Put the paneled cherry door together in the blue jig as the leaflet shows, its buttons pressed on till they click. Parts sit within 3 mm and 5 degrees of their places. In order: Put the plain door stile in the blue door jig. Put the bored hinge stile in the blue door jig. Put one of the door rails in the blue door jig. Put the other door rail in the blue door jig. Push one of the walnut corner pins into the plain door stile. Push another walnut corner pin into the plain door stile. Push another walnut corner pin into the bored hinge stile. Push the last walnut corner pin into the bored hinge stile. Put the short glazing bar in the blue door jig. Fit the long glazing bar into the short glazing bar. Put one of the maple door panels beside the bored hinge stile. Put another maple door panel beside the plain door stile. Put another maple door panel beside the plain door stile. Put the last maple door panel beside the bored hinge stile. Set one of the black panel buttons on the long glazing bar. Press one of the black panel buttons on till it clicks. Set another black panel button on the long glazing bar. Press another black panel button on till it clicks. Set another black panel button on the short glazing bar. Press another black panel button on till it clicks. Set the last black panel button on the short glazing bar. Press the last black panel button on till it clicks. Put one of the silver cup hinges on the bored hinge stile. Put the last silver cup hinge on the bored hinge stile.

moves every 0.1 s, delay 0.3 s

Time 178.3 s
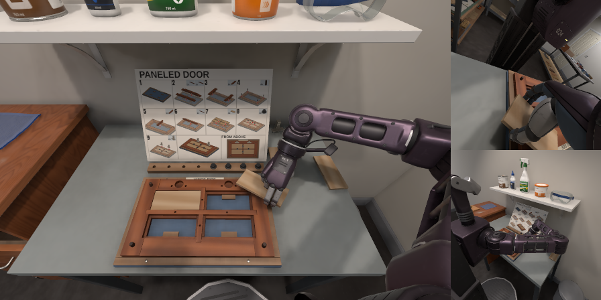C548 R528607308500600500451500413054t512505605i520572605m506572605r492536547l482535542e591551299

R471505475500476501500
R481509483500484500500
R490510491500492500500
R497508497
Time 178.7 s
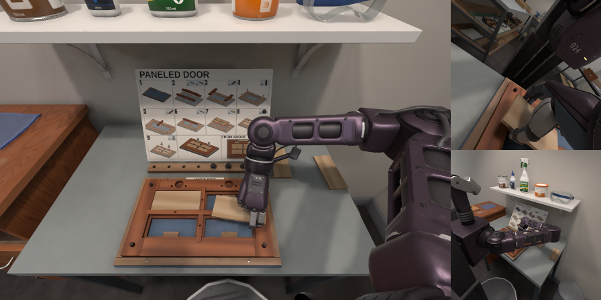C548 R515608296500600501489501401054t512505605i520572605m506572605r492536547l482535542e576553310

hold
hold
hold
R498500499499501500500e497496501
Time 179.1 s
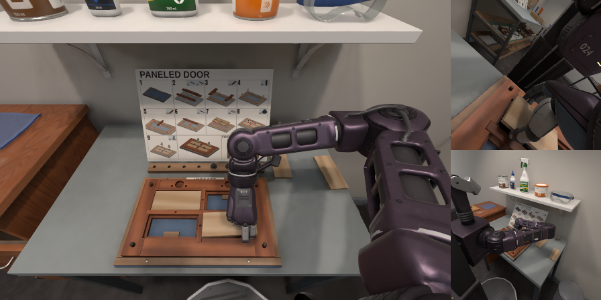C548 R511611293500600500500500400054t512505605i520572605m506572605r492536547l482535542e572555312

R497501499499502499500e496494502
R498504500e495495502
R499507500e498497501
R500508500500500500500e498497501
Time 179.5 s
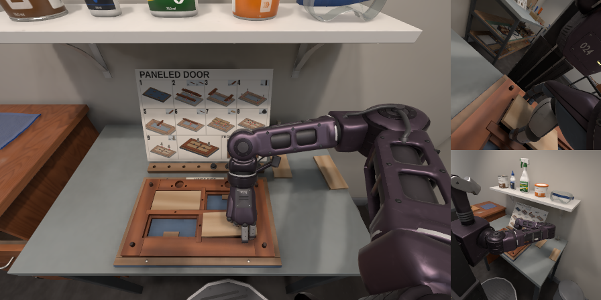C548 R511611293501600500499500400054t512505605i520572605m506572605r492536547l482535542e571553313

R499507499e498498501
R499504499e498497501
Re500499500
hold
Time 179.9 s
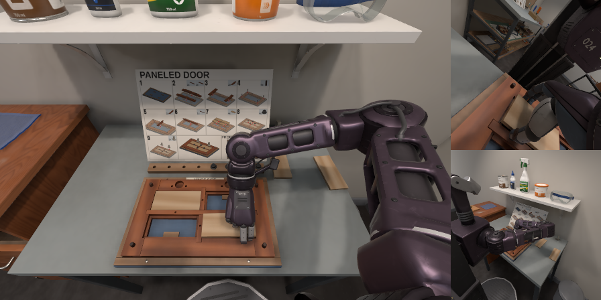C548 R511615293501600499498499400054t512505605i520572605m506572605r492536547l482535542e570553313

hold
hold
hold
Rt501509500i499496500m499496500
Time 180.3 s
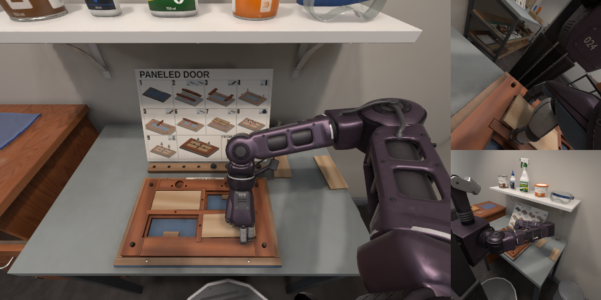C548 R511615293501600499498499400054t512505605i520572605m506572605r492536547l482535542e570552313

Rt500503500i500499500m500499500
R499500499t500499500i500501500m500501500
Rt500497500i500503500m500503500
Rt500497500i500503500m500503500
Ri500503500m500503500
R499498499i500502500r500498502l500499501
R500492499r500499505l500498504e500490501
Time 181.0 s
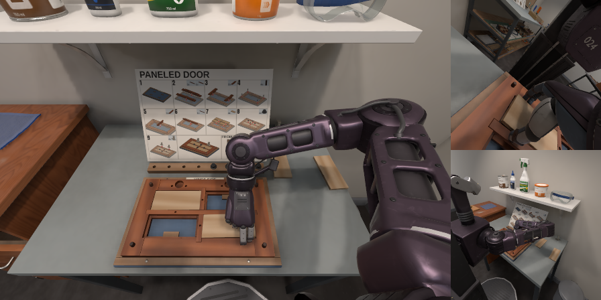C548 R511615293501600499498499400060t512503605i520575605m506575605r492536547l482535542e570552313

R501485502500502500500t500498500i500502500m500502500r500499504l501498506
R509484513501512500500r500500503e517473491
R519486525501524501500r500501503e530477482
R524491532501530501500r500500503e539487476
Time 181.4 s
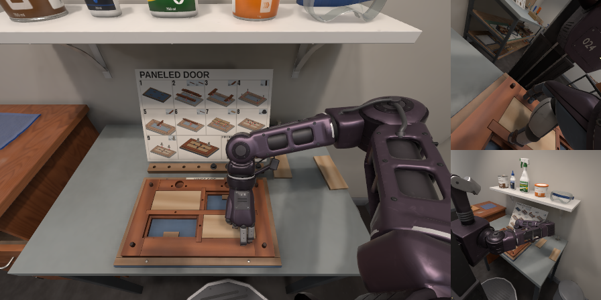C548 R511613294501600499498499400063t512501605i520577605m506577605r492534551l482533546e570550313

R524496532500530500500r500500502l500500502e535498477
R522499531500529500500r500500502e530502478
R522500530500529499500e526501479
R522500530500529499500r500500501
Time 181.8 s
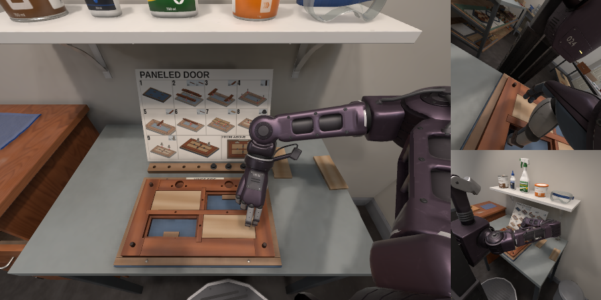C548 R519609305500600500463500407066t512500605i520578605m506578605r492534554l482533549e582544305

R523500531500529499500r500499501
R522499531501529500500
R522500531501529500500
R522501530501529500500
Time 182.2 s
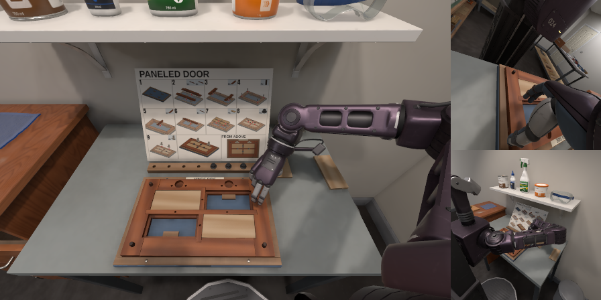C548 R528608317500600499430500429066t512500605i520578605m506578605r492534555l482533550e591544298

R523502530500529500500
R523505531500530500500
R522509530500528499500
R519515526501525499500
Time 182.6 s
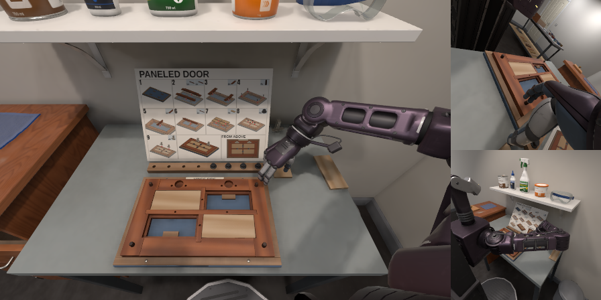C548 R537609329500600500408500462066t512500605i520578605m506578605r492534556l482533550e597546292

R515520520501519499500
R509519512501512500500
R503515505
R500507501500502500500
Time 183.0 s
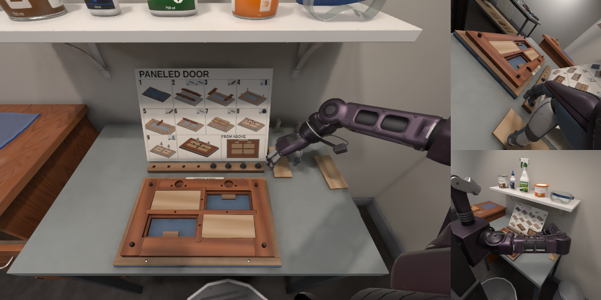C548 R545614340500600500400500495066t512500605i520578605m506578605r492534556l482533550e599549290

R499502499
hold
hold
hold
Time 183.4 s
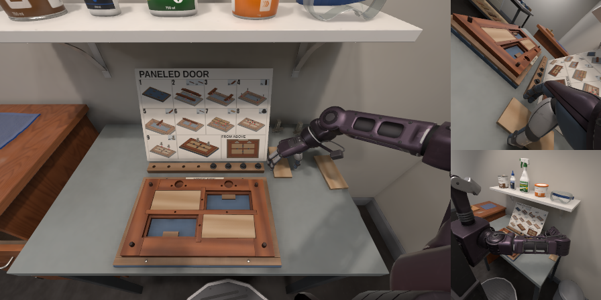C548 R546618341500600499400500500066t512500605i520578605m506578605r492534556l482533550e598550290

R499505499
R499511499
R499513499e497501505
R499510499t500504500i500495500m500495500e497502503
R499505499e499501501
R499502499t500504500i500495500m500495500
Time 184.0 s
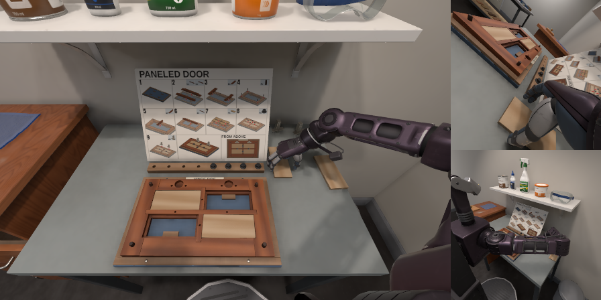C548 R546621341500600499400500500066t512500605i520578605m506578605r492534556l482533550e598551291

Rt500504500i500495500m500495500
Rt500504500i500495500m500495500
Rt500499500i499500500m500495500
Rt501504500i499499500m500499500r500500499
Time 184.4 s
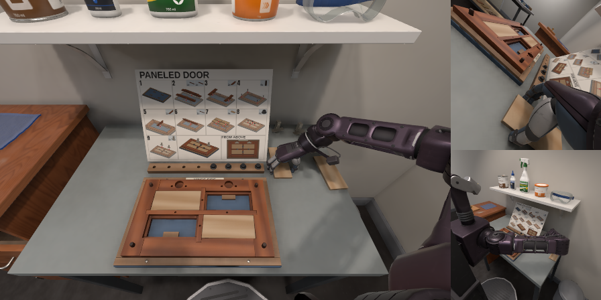C548 R546623341500600500400500500058t512503605i520574605m506574605r492534556l482533550e597552291

Rt501510500i499497500m499497499r500500498l500500498
Rt501513500i500495500m499496499r500500497
Rt500511500l501500498
Rt500511500i500493500m500494500r500500498l501500498
R499498499r500500498
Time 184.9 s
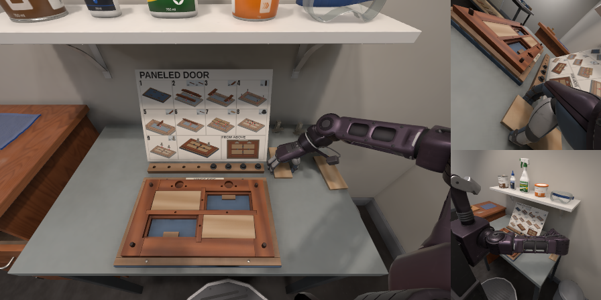C548 R546623341500600500400500500055t513504604i520572605m505572605r492534554l482533549e597552291

R499495499m500494499r500500498l500500498
R499487499
R499478498t500512500r500500498l500500498
R499466492
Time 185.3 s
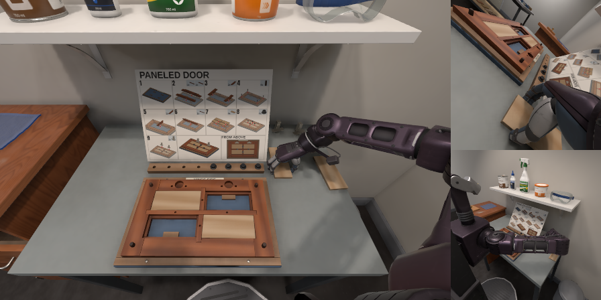C548 R546623341500600499400500500054t512504605i520571605m505571606r492533551l483533547e598552291

R498459481500498500500r500500498l500500498
R490469467500493500500
R479484456500487500500
R465495456500479500500r500501499l500501499e498495502
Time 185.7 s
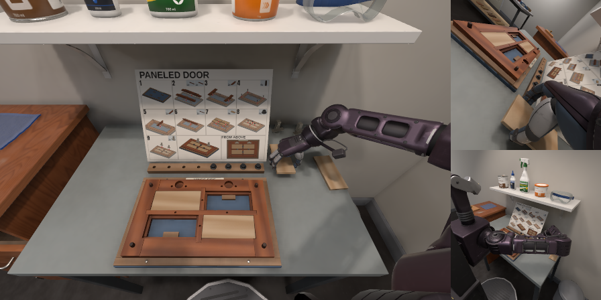C548 R546613339500600500400500500054t512504605i520571605m505571605r492533550l482533545e599549289

R455499462500473500500e487493519
R450500469500469500500e475492533
R449500472499469500500
R449500474499469500500r499501499l500501499
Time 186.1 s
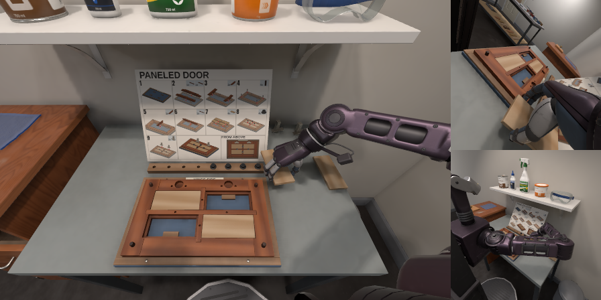C548 R534607323500600501403500474054t512504605i520571605m505571605r492534548l482534543e601546287

R449500475500469500500
R449500476500468500500
R449499476500468501500e445499537
R449499477500469501500e440498533
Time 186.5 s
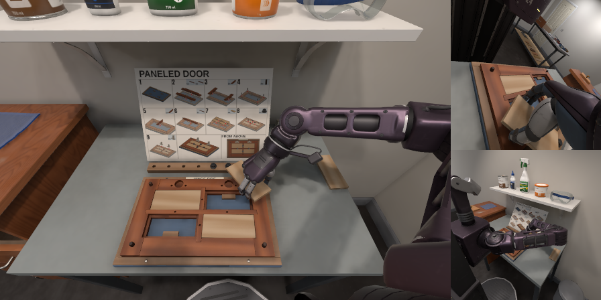C548 R515607312501600500423501437054t512504605i520571605m505571605r491535547l482535543e587544302

R450500476500469500500e438499528
R449500476500469500500e434502523
R451500477500470500500e432506517
R455502479500473501500e437505510
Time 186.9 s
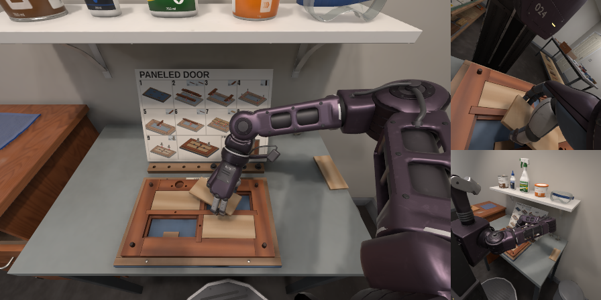C548 R495607303501600500457501410054t512504605i520571605m505571605r491535547l482535542e564543315

R463506482500478501500
R476509488500485500500
R487509494500492500500
R495507497
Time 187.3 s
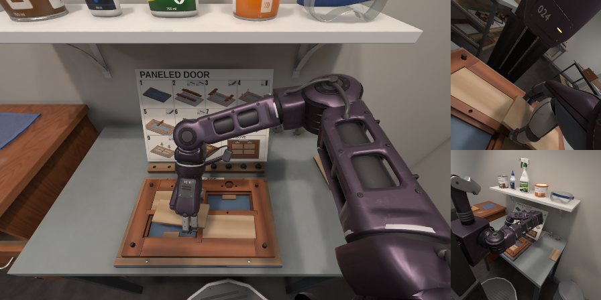C548 R478607295500600500493500400054t512504605i520571605m505571605r491535547l482535542e539544320

hold
hold
hold
R499500499
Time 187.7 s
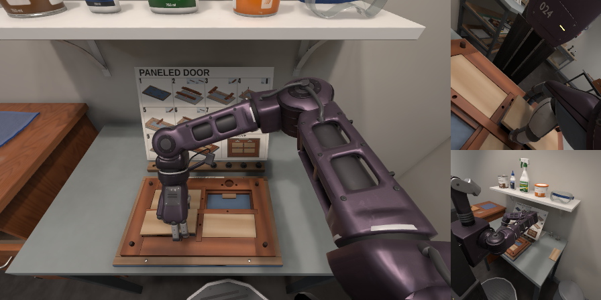C548 R474610294500600500500500400054t512504605i520571605m505571605r491535547l482535542e534547320

R498501499500501499500
R498505498500501498500
R499508498
R500508499
R500507500
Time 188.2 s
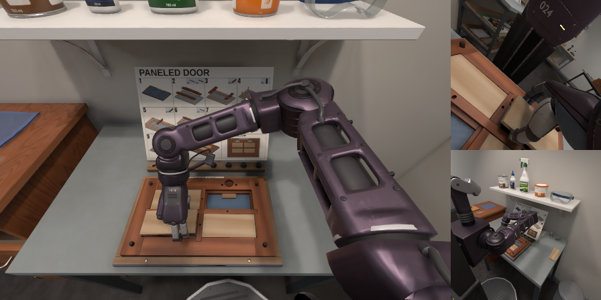C548 R474610294501600500499500400054t512504605i520571605m505571605r491535547l482535542e533547320

R500505499
R499502499
hold
hold
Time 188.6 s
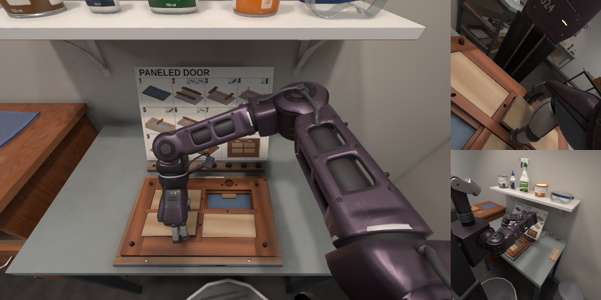C548 R474613293502600500499500400054t512504605i520571605m505571605r491535547l482535542e533549320

hold
Rt500506500i499497500m500498500r500501500
Rt501500500i500499500m500499500r500500499
Rt500498500i500502500m500502500r500499500
Rt500496500i500504500m500504500r500499500
R500500499
Rt500499500i500504500m500504500r500500501l500500501
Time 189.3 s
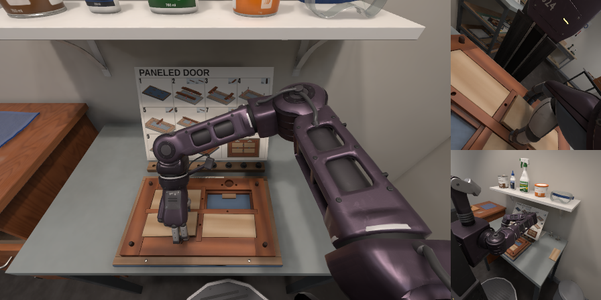C548 R474613293502600500499500400057t512503605i520572605m505572605r491535547l482535542e533549320

R500496499t500501500r500499503l501498502
R499488499r500500506l500499504
R499480499500500501500r500500505l500498505
R500474499r500500503l500499504e504482499
